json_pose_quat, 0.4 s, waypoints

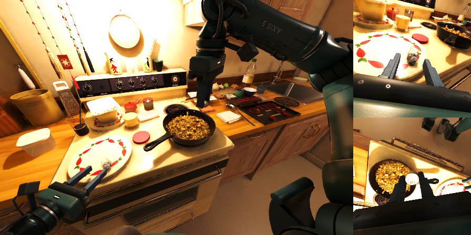R 381 -212 279, 1 0 -100, -56 83 -1, 28. L 425 152 52, 81 -55 -22, -56 -83 -1, 50. Base. Head -20 34. Camera 113 -30 433, 78 -28 -56, -34 -94 0
{"right": {"position": [0.381, -0.212, 0.279], "rotation": [0.003, -0.292, 0.956, -0.002], "gripper": 0.028}, "left": {"position": [0.425, 0.152, 0.052], "rotation": [0.182, 0.745, -0.231, 0.598], "gripper": 0.050}, "base": [0.000, 0.000, 0.000], "head": [-0.350, 0.593]}

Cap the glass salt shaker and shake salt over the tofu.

{"right": {"position": [0.382, -0.212, 0.280], "rotation": [0.004, -0.292, 0.956, 0.000], "gripper": 0.019}, "left": {"position": [0.435, 0.143, 0.044]}}
